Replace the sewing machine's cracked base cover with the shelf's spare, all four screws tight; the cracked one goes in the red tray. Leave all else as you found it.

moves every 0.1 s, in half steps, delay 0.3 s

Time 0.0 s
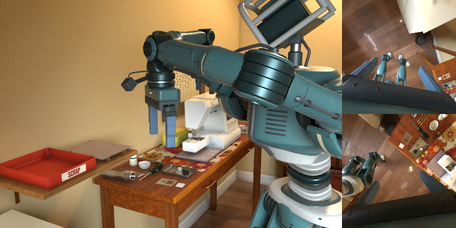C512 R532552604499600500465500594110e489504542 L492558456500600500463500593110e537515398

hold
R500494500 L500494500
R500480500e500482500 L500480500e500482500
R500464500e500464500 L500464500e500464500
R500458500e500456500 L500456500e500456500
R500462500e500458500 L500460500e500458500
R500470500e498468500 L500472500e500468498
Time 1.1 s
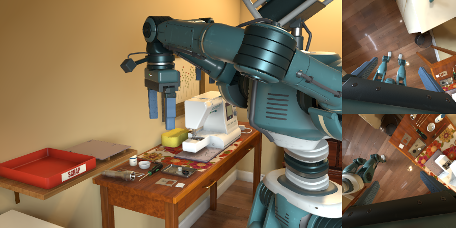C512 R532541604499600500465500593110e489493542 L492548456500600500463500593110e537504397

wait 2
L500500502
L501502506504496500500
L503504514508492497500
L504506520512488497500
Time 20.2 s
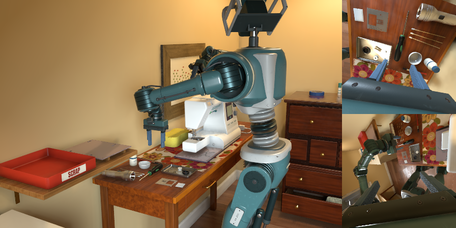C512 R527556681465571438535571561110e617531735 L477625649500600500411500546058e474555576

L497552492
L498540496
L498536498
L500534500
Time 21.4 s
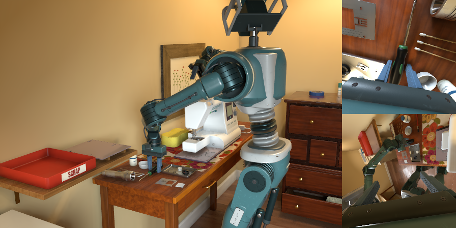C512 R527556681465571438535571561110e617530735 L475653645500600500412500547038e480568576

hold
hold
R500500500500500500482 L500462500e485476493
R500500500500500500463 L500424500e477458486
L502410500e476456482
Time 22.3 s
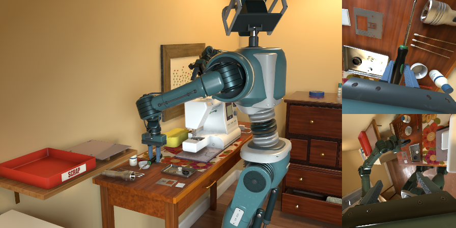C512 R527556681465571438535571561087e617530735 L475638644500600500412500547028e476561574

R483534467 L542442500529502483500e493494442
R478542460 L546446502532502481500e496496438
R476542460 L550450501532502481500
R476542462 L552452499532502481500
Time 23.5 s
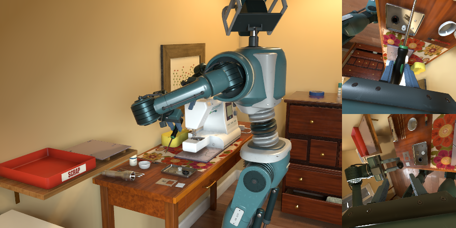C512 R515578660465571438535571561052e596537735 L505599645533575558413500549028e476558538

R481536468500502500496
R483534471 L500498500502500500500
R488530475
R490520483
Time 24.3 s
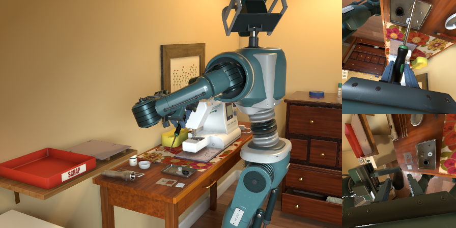C512 R508591648465570438535571561045e583543732 L506598644534572560413500549028e477558537

hold
R500498500502500500495 L500500500
R500496498502500500460
R500498496500500500460
R500500498498500500465
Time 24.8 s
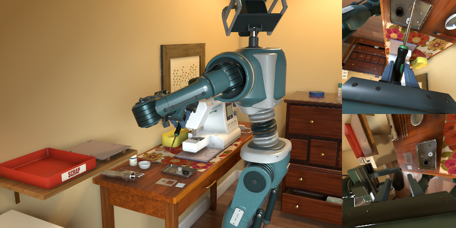C512 R508591648465571439535571561044e582543732 L506598644534572560413500549028e477558537

hold
hold
hold
L500500500500500500522
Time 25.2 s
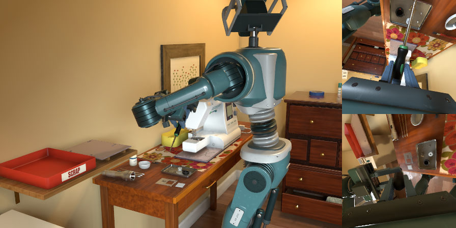C512 R508591648465571439535571561025e582543732 L506598644534572560413500549028e477558537

hold
hold
hold
hold
hold
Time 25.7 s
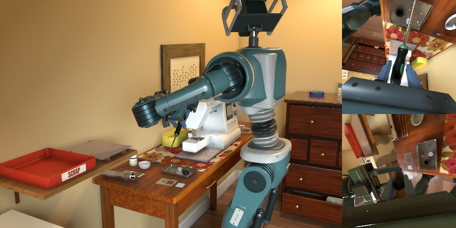C512 R508591648465571438535571561025e582543732 L506598644534572560413500549048e477558537

L495490492
L486472475e500474474
L479458464
L478454460
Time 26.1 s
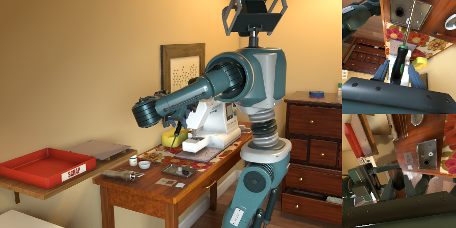C512 R508591648465571438535571561025e582543732 L506597644534572560413500549050e477558536

L478460460498504502500
L478468460498512504500
L485480469499512506500
L493492487
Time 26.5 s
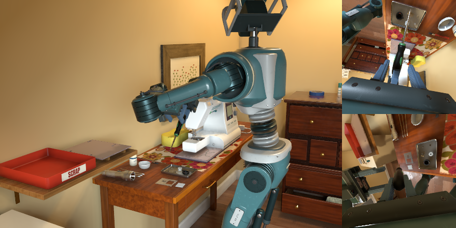C512 R508591647465570438535571561025e582543732 L501588635534573560413499550050e478551528

L500498498500502500500
L500500500
hold
hold
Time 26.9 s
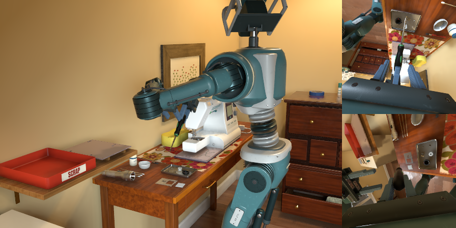C512 R508591648465571438535571561025e582543732 L499585631535574558416497555050e479549525

R513490507506520479500 L490496481497514508497
R525480514510540459500 L483490463495526514500
R530476515512552453500 L478488456495530516495
R529480513512556455500 L478490456495532516495
R527484512512562457500 L478492458495532516500
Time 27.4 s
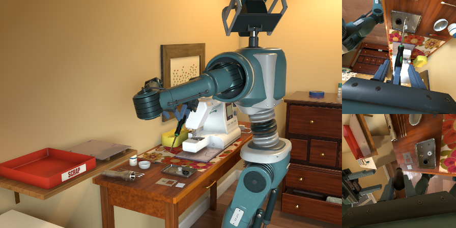C512 R510589649466576444548565559025e580538732 L498584629536576554421495561047e479547524

R527488510512566459500e467456489 L478492458496532518500
R527490510513570463500e462458481 L476492456494530519500
R527492508515574467500e460460480 L476492456493530517496
R527496508517576470500e455464474 L478492456493532517500
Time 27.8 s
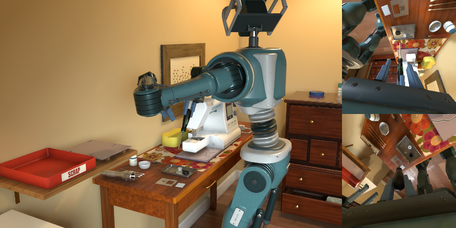C512 R516586651475590464587537533025e574529730 L493582619538582543438488578042e480544521

R525498506518578474500e453466470 L476490456495532516500
R522504504520580480500e451470468 L476492456495530516500
R520508504523580484500e448474463 L476492458496530518496
R519510506521582490500e455482464 L476490458496530518500
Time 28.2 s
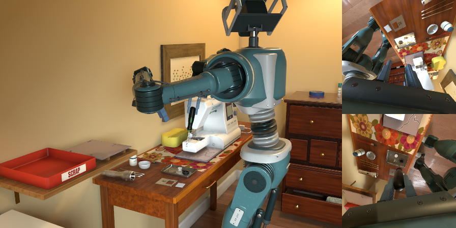C512 R522584653483597484598516490025e567523726 L489580611536588532457485589038e480542520

R519514510520586494500e463488469 L476490458493532517500
R520518520512592503500e487496489 L476490458493532517500
R521520530505596510500e511502509 L474492456496530518496
R521520534503598514500 L476490456496530518500
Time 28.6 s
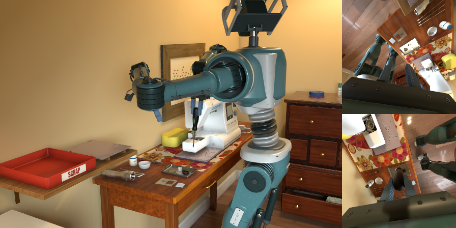C512 R526586654493599507577510436025e557518719 L483578601530593522481484597034e482540517

R519522534503600516500 L476490458493532517500
R517522535503600516500 L474490458493532517500
R515522533503600516500 L472490458495530516496
R517524533504600518500e519514512 L474490458495530516500
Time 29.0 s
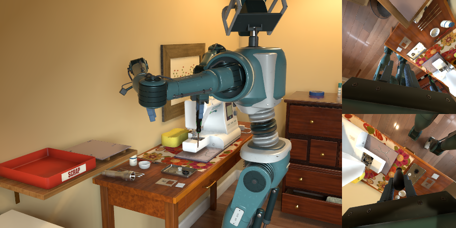C512 R531591661497598517507517402025e558519720 L477576590520597511510487599030e484537513

R517524533506600520500 L474490458496530518500
R515522533506600522500 L474490460496530518500
R515522533506598522500 L476490462493530517500
R515522531506590520500 L486494477495518511500
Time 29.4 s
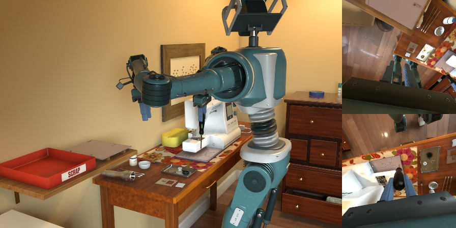C512 R534595667499598520443516419025e562522723 L472574582511599504531493595026e487536510

R512520527506580518500e517516511 L495498492498506502497
R508512517503556512500e513504509 L498500500500500500500
R503506508503530508500 L500500500
R502502504502512504500
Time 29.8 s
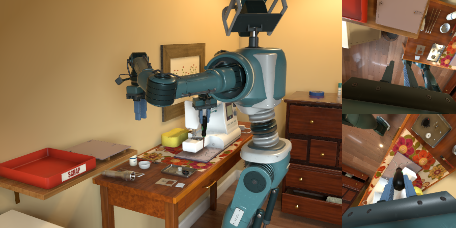C512 R538601675501597525401505486025e568527727 L468572575500600500550500587026e490534506

hold
R500500500500502500500
R500500500
hold
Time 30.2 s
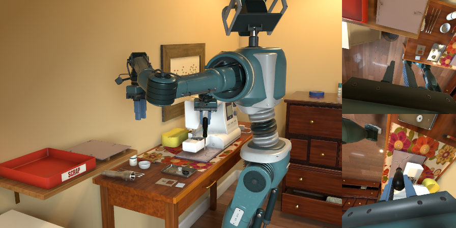C512 R539602677501596526400499507025e569528727 L468572575500600500549500587023e490534505

hold
R508522497
R514542495
R510538497
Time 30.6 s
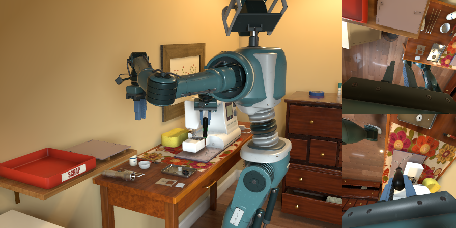C512 R539602677501596526400499508025e568528727 L468572575500600500549500587023e490534505

R504524504
R502512504
hold
hold
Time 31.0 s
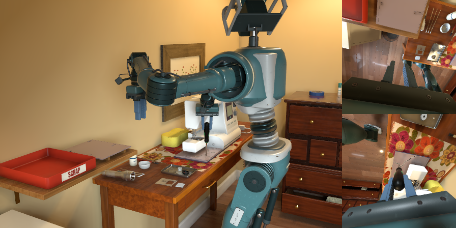C512 R541609677501596527400499508025e568532727 L468572575500600500549500587023e490534505

R500502502
R498498502
R501496510
R501498516
hold
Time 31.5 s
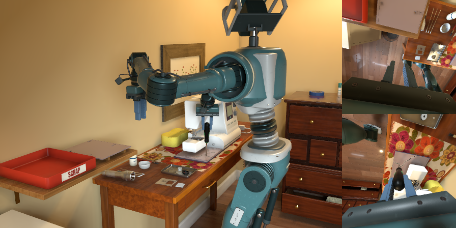C512 R541609677501596526400499507025e568532727 L468572575500600500549500587023e490534505

hold
R500498500
hold
L500500500
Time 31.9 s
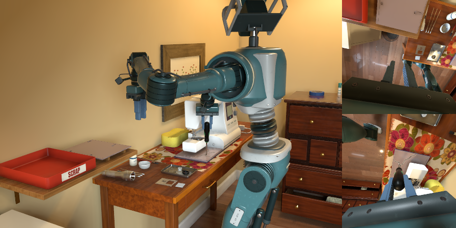C512 R541609679502596526400500508025e570532728 L468572575500600500549500587023e490534505

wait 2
R498500500
R498502500
R500506502
R500508502
hold
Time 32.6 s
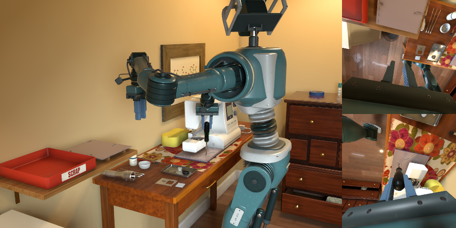C512 R541609679501596526400499508025e570532729 L468572575500600500549500587023e490534505

hold
hold
R500500502
R500496500
hold
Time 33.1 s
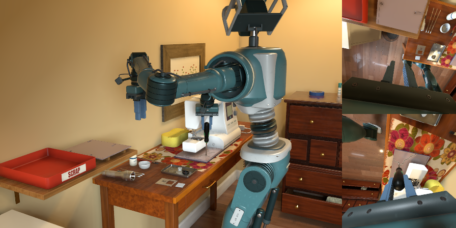C512 R541609679502596526400500508025e570532728 L468572575500600500549500587023e490534505

R502496498
R502498498
hold
hold
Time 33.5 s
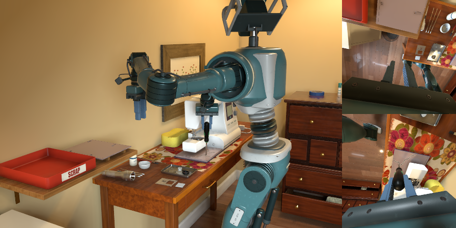C512 R541609679502596526400500508025e570532729 L468572575500600500549500587023e490534505

hold
hold
R500504500
R500508502
R500506502
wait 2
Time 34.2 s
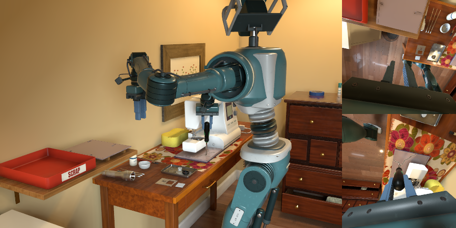C512 R541609679502596526400500508025e570532728 L468572575500600500549500587023e490534505

hold
R500504500500492498500
R500504500499456488500e494486497
R498504502498416476500
R498502502497396472500
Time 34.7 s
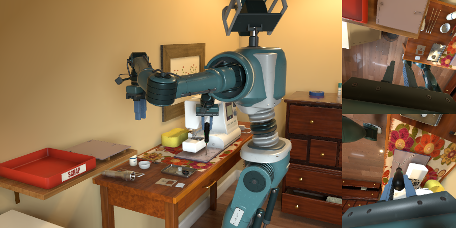C512 R541609679501596526400500505025e570532728 L468572575500600500549500587023e490534505

R500502502497392472500e493478495
R498502502497392472500
R498504502498400474500e491478493
R498504502499438484500
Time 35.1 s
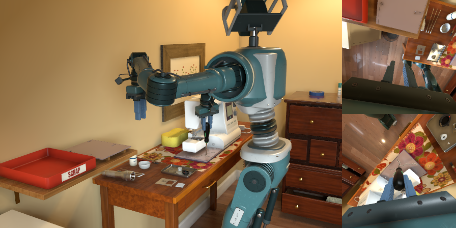C512 R541609679502596526422518440025e568528727 L468572575500600500549500587023e490534505

R498504502500476496500
hold
hold
R500504502499456490500
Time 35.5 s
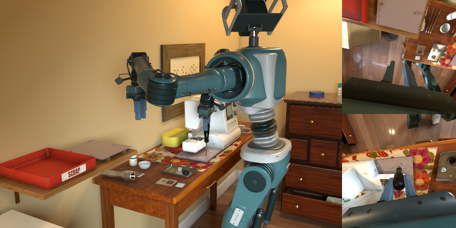C512 R541609679502596526461525412025e567524726 L468572575500600500549500587023e490534505

R502504500498412478500e493482495
R500504500497394472500
R498504500497392470500
R498504500495392472500e493476491
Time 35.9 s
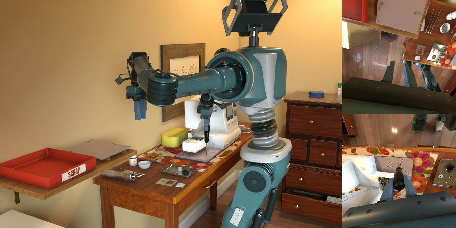C512 R541609679502596526483526405025e567524726 L468572575500600500549500587023e490534505

R498504500496400474500e498486496
R498504500497436484500
hold
hold
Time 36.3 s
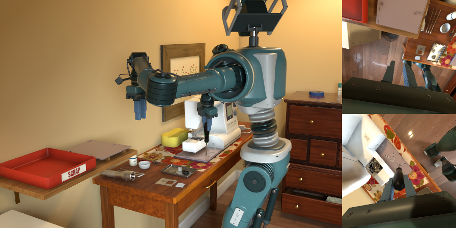C512 R541609679502596527567519428025e564518724 L468572575500600500549500587023e490534505

hold
R500504500497454488500
R500504502496410476500e511508509
R502504500495394472500
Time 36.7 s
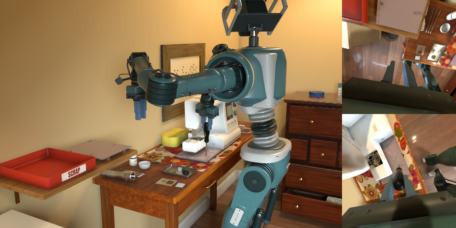C512 R541609679502596527574517435025e564518724 L468572575500600500549500587023e490534505

R500504500496402474500
R500504500496438482500
R500504500497476492500
hold
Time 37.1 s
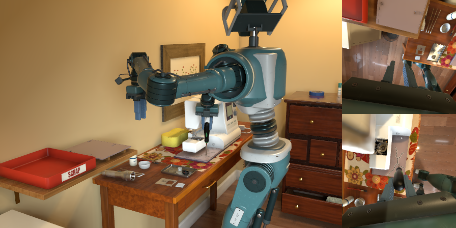C512 R541609679501596527600499499025e564517724 L468572575500600500549500587023e490534505

R502504500498500500500
hold
hold
R500504500498492498500
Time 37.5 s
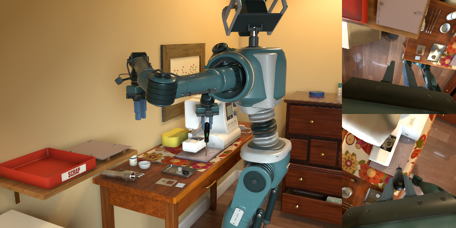C512 R541609679501596527599496510025e564517723 L468572575500600500549500587023e490534505

R500504500497456488500e511516511
R498504500496416476500
R500504500497398470500e502506504
R500504500497394470500e505506506
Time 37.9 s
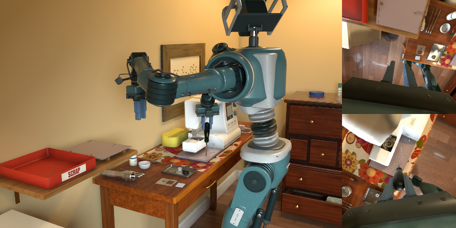C512 R541609679501596527599494516025e564516723 L468572575500600500549500587023e490534505

R502504500497394470500
R502504500497400472500e500496500
R502504500496436482500
hold
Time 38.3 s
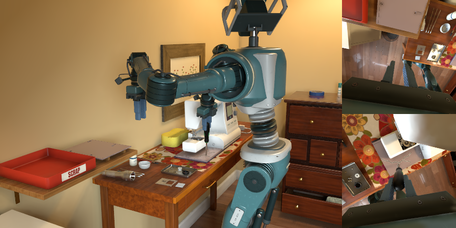C512 R541609679501596527550476583025e564518724 L468572575500600500549500587023e490534505

hold
hold
R500504500499456486500e498500500
R498504500498412474500e502510504
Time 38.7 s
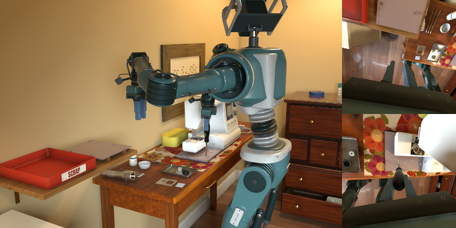C512 R541609679501596526523474594025e564517724 L468572575500600500549500587023e490534505

R500504502497396470500
R502504502497394470500
R502504502497392470500
R502504502499400472500
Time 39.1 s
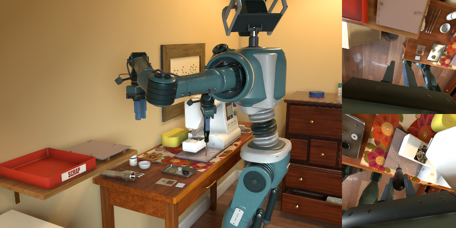C512 R541609679501596526480474595025e564518724 L468572575500600500549500587023e490534505

R502504502498438482500
R500504502499476494500
hold
R500504502
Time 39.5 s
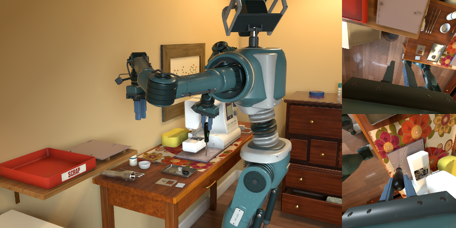C512 R541609679501597526416487553025e563514722 L468572575500600500549500587023e490534505

R500502502
R500500500
R498496498500508502500
R498496498501544512500
R498498500502584522500
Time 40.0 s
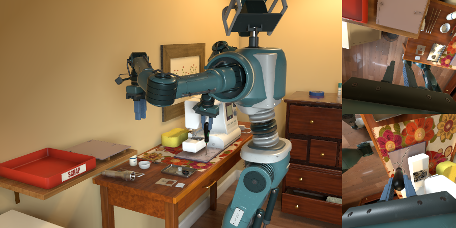C512 R541609679501597526415487551025e563514722 L468572575500600500549500587023e490534506

R500500502503602528500e507516509
R500500502501606530500
R500498500501606530500
R500500500501606528500
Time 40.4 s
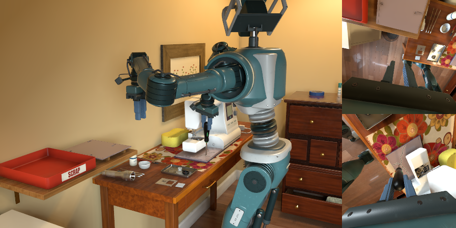C512 R541609679501597526445479581025e564517723 L468572575500600500549500587023e490534506

R500500502503606528500
R500500502503606528500e507520505
R500500500501606530500
R500500500501606530500
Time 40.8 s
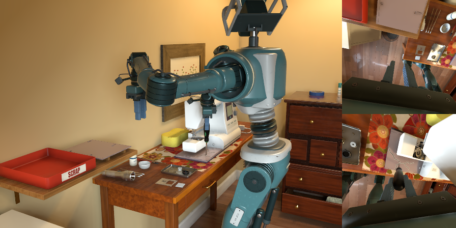C512 R541609679501597526525475593025e567522726 L468572575500600500549500587023e490534505

R502500500503606528500e507520505
R502500500503606528500
R502498500501606530500
R502498500501606530500e513520507
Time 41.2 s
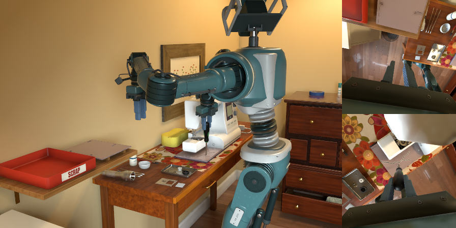C512 R541609679501597526583485554025e569525727 L468572575500600500549500587023e490534505

R502500500503606528500
R500502500503606528500
R500500500503606530500e508522503
R500500498503606530500
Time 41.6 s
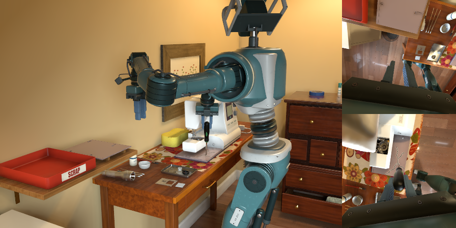C512 R541608679501597526594507468025e571531729 L468572575500600500549500587023e490534505

R502500498503606528500
R500500498503606528500e504520502
R500500498503606530500
R500500498503604530500
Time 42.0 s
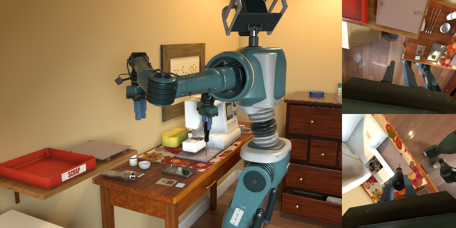C512 R541609679501597526548522415025e572535729 L468572575500600500549500587023e490534505

R500500500501604530500e508518499
R500500500501606528500
R500500498501606528500
R500500498503606528500
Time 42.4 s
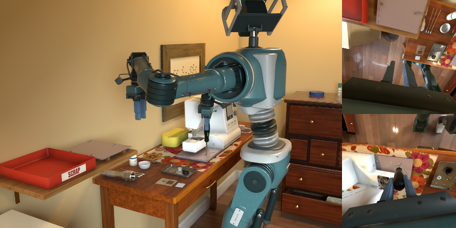C512 R541609679501596526459524412025e574541730 L468572575500600500549500587023e490534505

R498500500503606528500
R498500500502600526500e504518498
R500500500502562518500
R500500500501522506500
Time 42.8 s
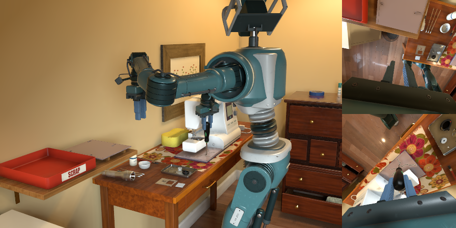C512 R541609679501597526405510470025e576547729 L468572575500600500549500587023e490534505

hold
R500500500500500500500
hold
hold
